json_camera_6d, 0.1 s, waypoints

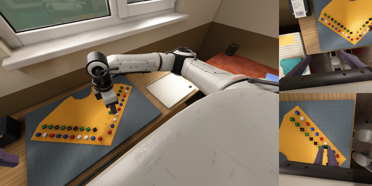R -127 83 517, 1 65 76, 46 67 -58, 15. L -346 185 212, 0 65 76, 80 -46 40, 128. Base. Camera 1322, 0 -65 -76
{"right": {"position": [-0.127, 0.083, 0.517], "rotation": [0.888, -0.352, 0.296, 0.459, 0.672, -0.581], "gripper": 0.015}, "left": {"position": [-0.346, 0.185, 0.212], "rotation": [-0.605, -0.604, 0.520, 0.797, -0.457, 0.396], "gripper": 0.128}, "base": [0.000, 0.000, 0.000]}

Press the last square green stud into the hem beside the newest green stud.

{"right": {"position": [-0.162, 0.096, 0.512], "rotation": [0.800, -0.457, 0.389, 0.600, 0.604, -0.524], "gripper": 0.000}, "left": {"position": [-0.346, 0.185, 0.212], "rotation": [-0.605, -0.603, 0.520, 0.797, -0.458, 0.395], "gripper": 0.128}, "base": [0.000, 0.000, -0.001]}
